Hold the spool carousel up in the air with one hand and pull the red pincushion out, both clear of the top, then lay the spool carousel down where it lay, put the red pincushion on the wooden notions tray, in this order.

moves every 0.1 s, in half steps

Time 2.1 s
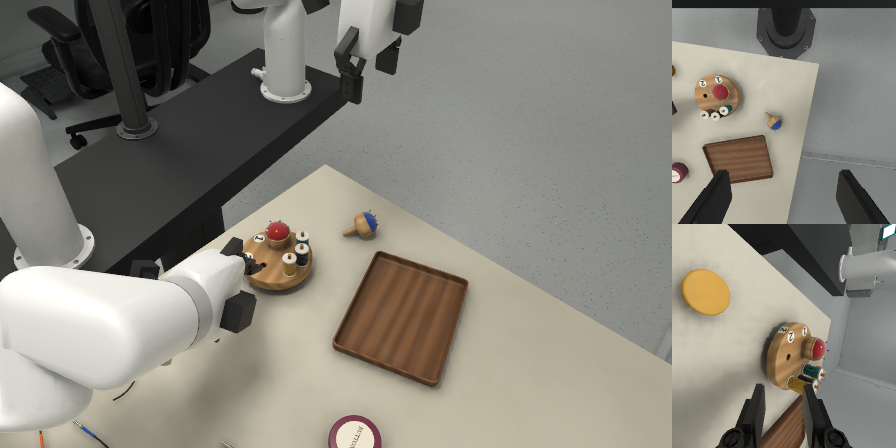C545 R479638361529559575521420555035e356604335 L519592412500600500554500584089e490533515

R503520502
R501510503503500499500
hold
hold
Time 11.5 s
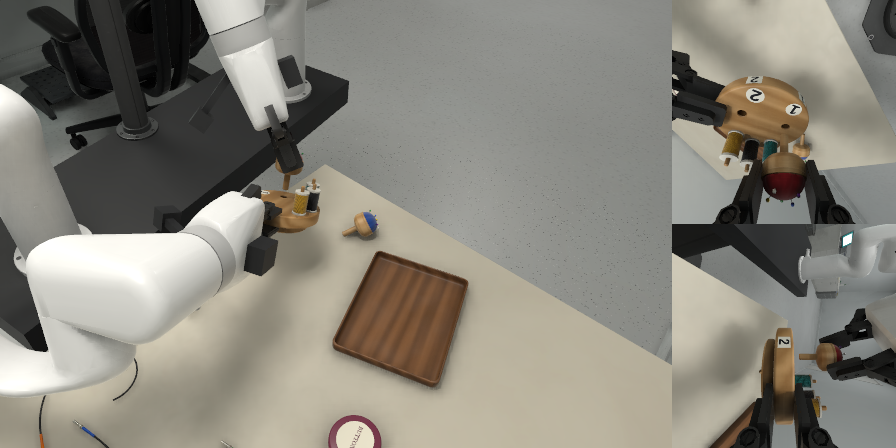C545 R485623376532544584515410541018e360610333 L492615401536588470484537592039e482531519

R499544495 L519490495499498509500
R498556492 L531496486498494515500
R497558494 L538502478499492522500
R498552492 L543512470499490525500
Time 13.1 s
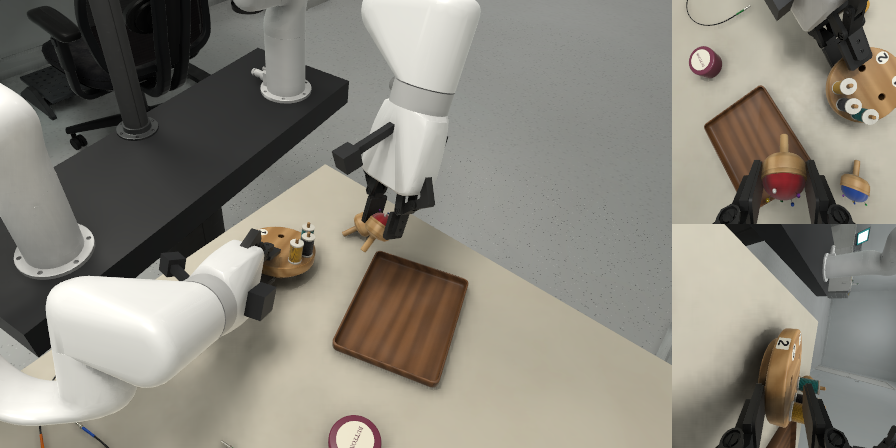C545 R484643373531550581518413547035e359613334 L526623376479592467443516581039e507548497

R498526492488500505500 L549514464496490528500
R496522491491500504500 L542514467498490524500
R494520490491500504500 L538512474497492521500
R493512484 L524508479498496515500
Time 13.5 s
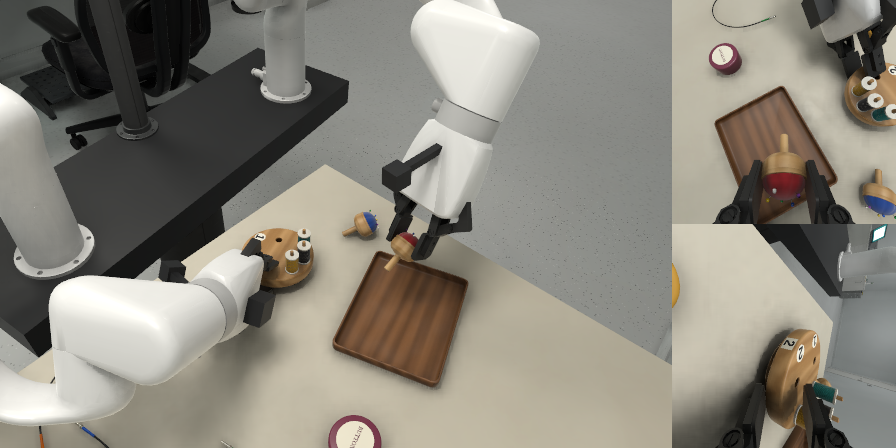C545 R483647371529556577520417553035e359610334 L534626370467587464437508577039e515558491

R493508480495500501500 L518504485498496511500
R492504477 L509502492
R493500480
R494500487
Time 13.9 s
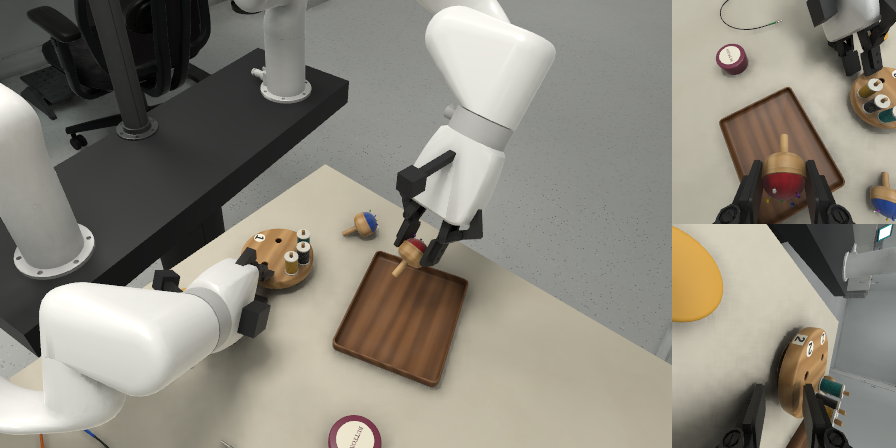C545 R482648367529558576520418554035e358609334 L536626368464586464436506576039e517562489

R496500491
R499500495
R499500497
hold
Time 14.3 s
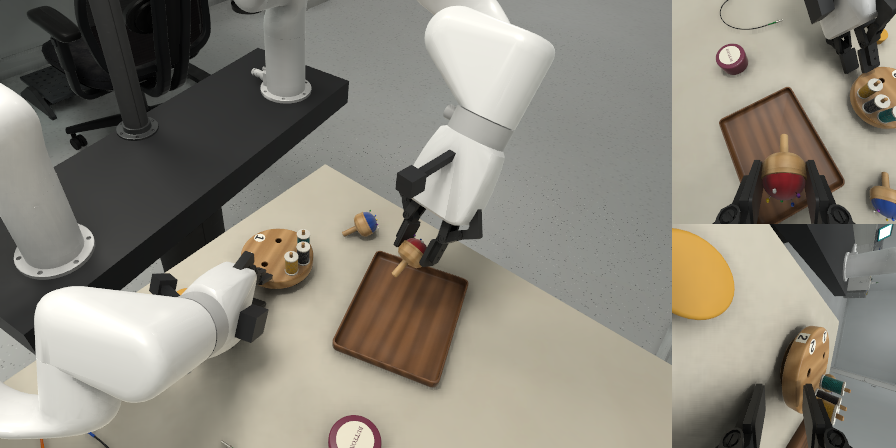C545 R481648366529558576520418554035e358609334 L536626368465586464436506576039e517562489

hold
hold
R499492497 L500506500499500502500
R497482494 L500516500
R495466485 L500534500500498504500
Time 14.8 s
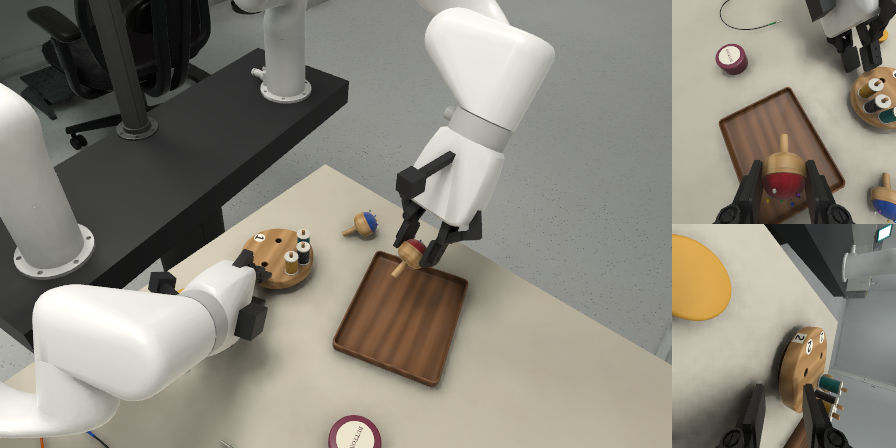C545 R481646365529558576520418554035e357608334 L536627368464586463436506576039e517562489

R493452480500500500518e497494501 L498546499500498507500
R492438477 L497558501499496509500
R492432474502500501535 L500564500498496511500
R492434474 L500560500499496509500
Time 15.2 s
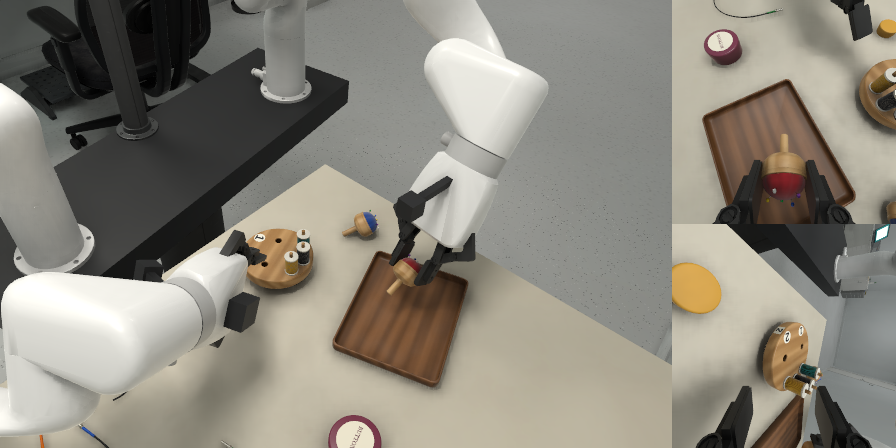C545 R479635361529558576520418554066e357606335 L536638368460584462434502575039e520566488

R492442477500500500523 L501550498499498506500
R494456487 L498534499498498503500
R494470490 L498526499
L501518503
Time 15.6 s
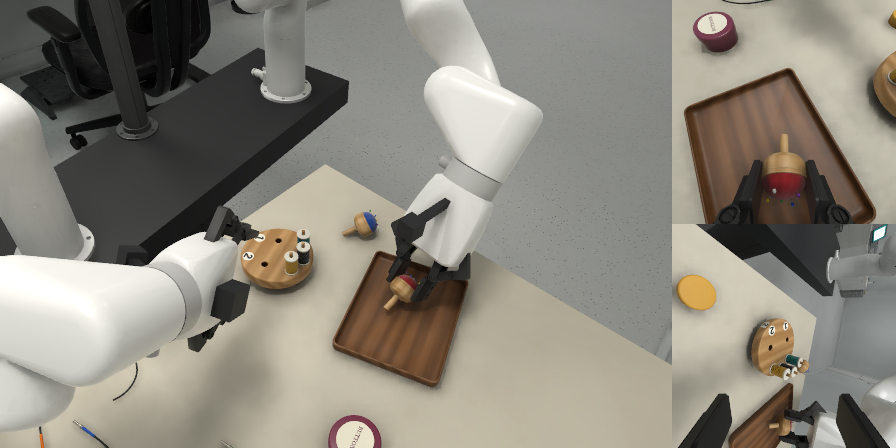C545 R478626358530558576521418554089e356603335 L536646368458582461433500574039e522569487

R499496497 L499510502
L501500498500500500500
L501500498
hold
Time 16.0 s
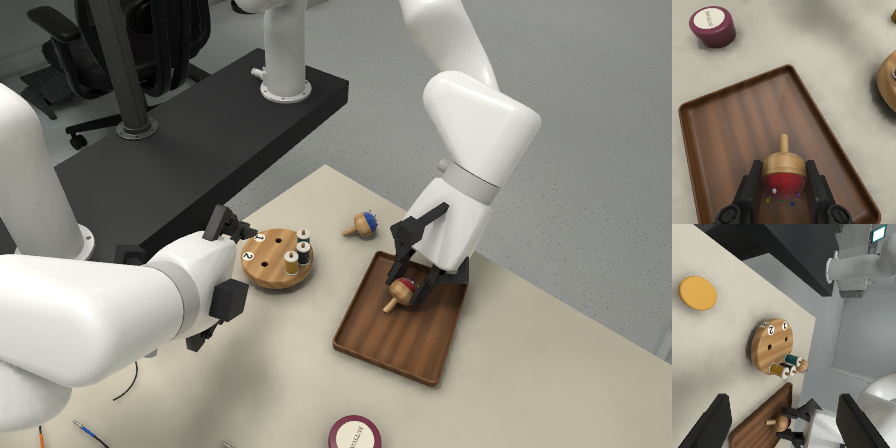C545 R478625357530558576520418554089e357602335 L536647368458582461433500574039e522570487

hold
hold
L500500500500500500518
hold
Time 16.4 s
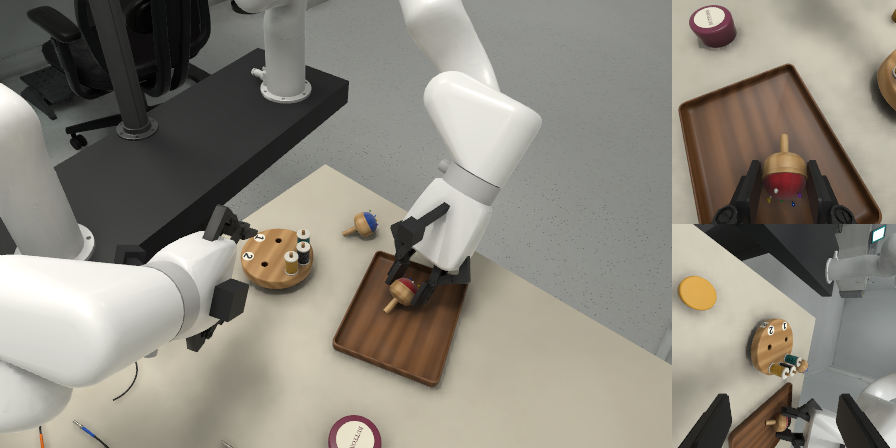C545 R478625357529558576520418554089e357602335 L536647368458582461433500574048e522570487

hold
hold
L499496502
L501488503
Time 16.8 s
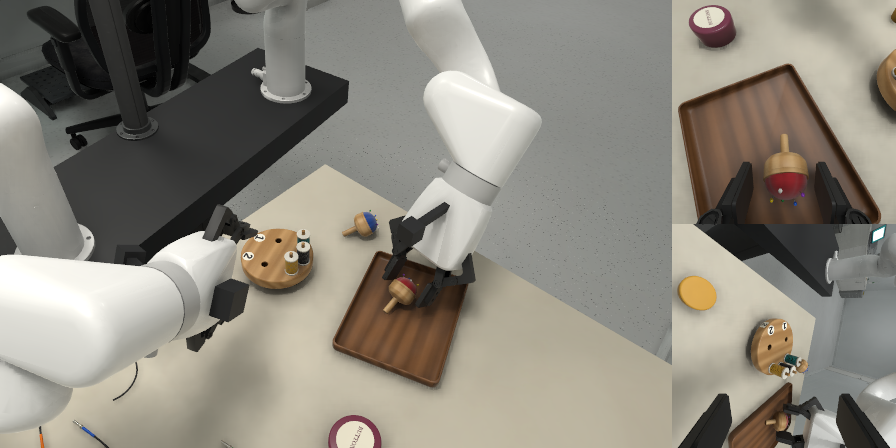C545 R478625357529558576520418554089e357602335 L536647368458582462433500574057e522570487

L502474504
L504458505
L500442512
L495428520
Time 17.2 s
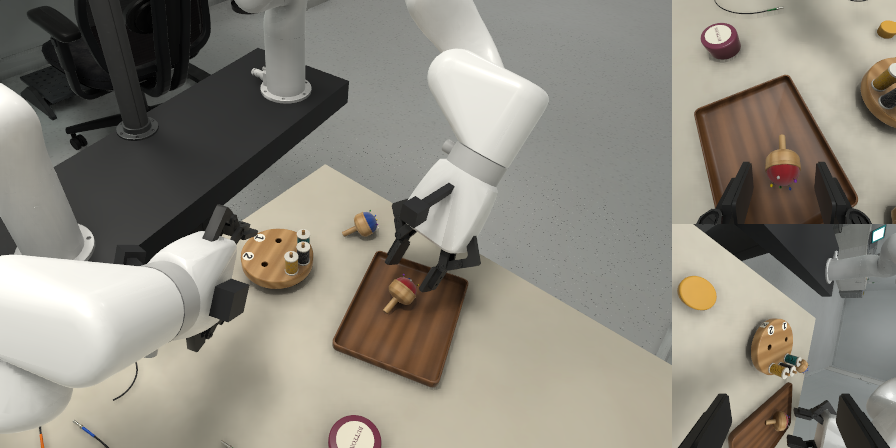C545 R478625357529558576520418554089e357602335 L536638370458582461433500574057e521566489

L491420527500500500512
L486426529
L484442528502502501532
L490458522
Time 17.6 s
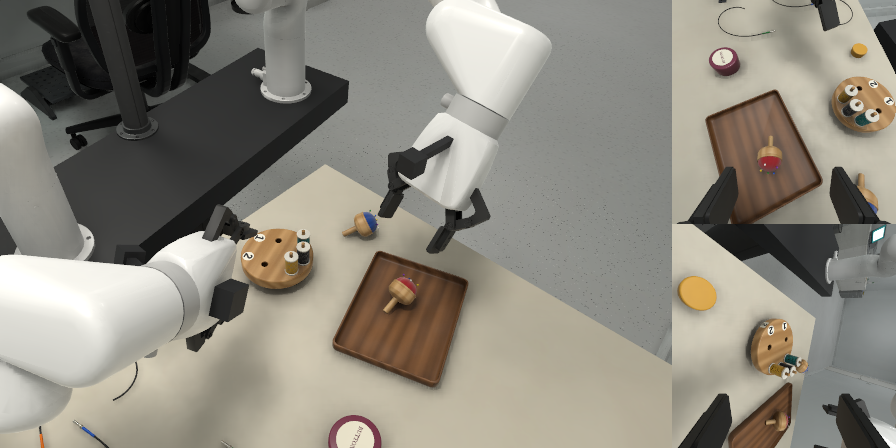C545 R478625357529557576520418554089e357602335 L534624375458582461433500574087e519556495

L495476513
hold
L499498502
hold
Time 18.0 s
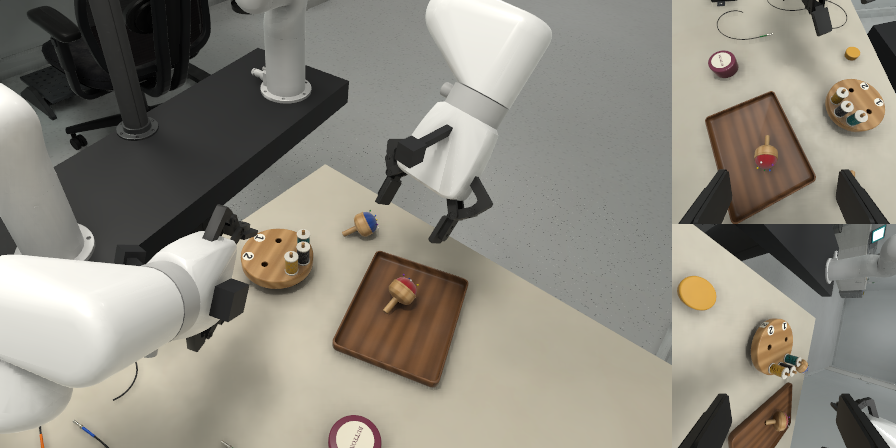C545 R478625357529558576520418554089e357602335 L533622376458582462433500574089e518554497

hold
hold
hold
hold
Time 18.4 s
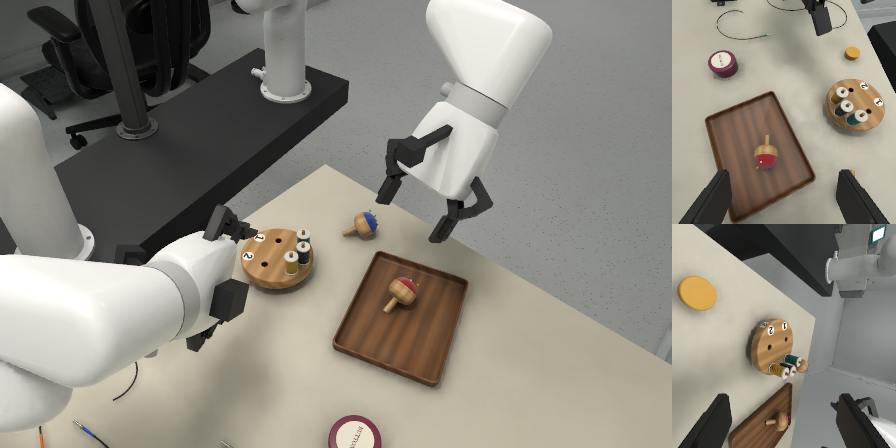C545 R478625357529558576520418554089e357602335 L533622376458582462433500574089e518554497

hold
hold
hold
hold
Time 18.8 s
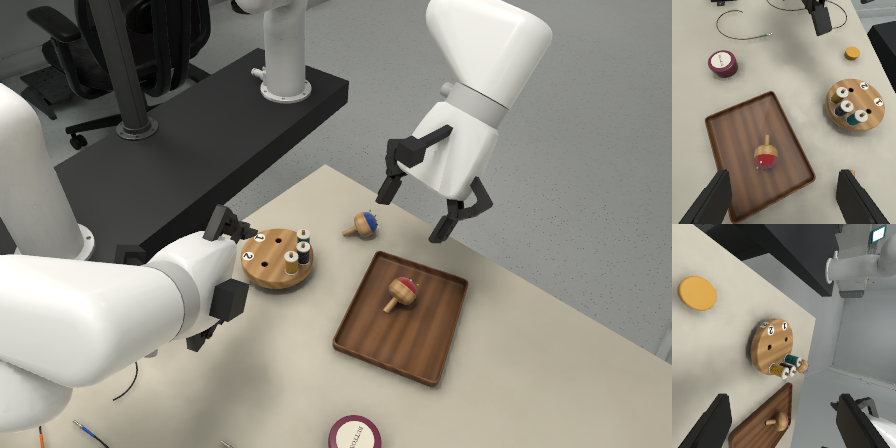C545 R478625357529558576520418554089e357602335 L533622376458582462433500574089e518554497

done
